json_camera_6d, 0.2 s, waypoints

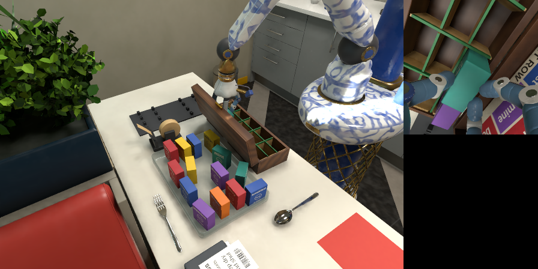R 90 -87 966, 2 73 68, -89 33 -32, 26, tips 0 -28 147, 12 13 142, -12 13 143. Base. Camera 674, -4 -75 -66
{"arm": {"position": [0.090, -0.087, 0.966], "rotation": [0.457, 0.600, -0.657, -0.889, 0.327, -0.319], "gripper": 0.026, "thumb": [0.000, -0.028, 0.147], "index": [0.012, 0.013, 0.142], "middle": [-0.012, 0.013, 0.143]}, "base": [0.000, 0.000, 0.000]}

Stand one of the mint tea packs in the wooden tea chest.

{"arm": {"position": [0.088, -0.076, 0.978], "rotation": [0.455, 0.574, -0.681, -0.890, 0.321, -0.325], "gripper": 0.011, "thumb": [0.000, -0.020, 0.144], "index": [0.014, 0.009, 0.143], "middle": [-0.014, 0.008, 0.143]}, "base": [0.000, 0.000, 0.000]}
